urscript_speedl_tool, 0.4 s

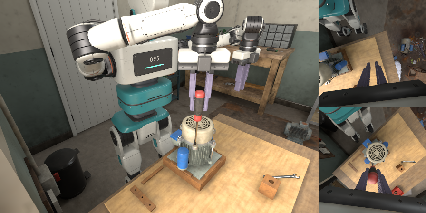R 113 267 476, 0 100 -1, 99 0 -10, 28. L 354 327 747, 0 100 0, 81 0 58, 18. Base. Camera 597, -1 49 87, 100 2 0

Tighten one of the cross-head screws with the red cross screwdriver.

speedl(in_tool([-0.002, 0.001, 0.000, 0.01, 0.00, 1.97]), a=5) # right
rq_move(254) # right
speedl(in_tool([0.000, 0.000, 0.000, 0.00, 0.00, 0.00]), a=5) # left
rq_move(220) # left
set_base([0.000, 0.000, 0.000])
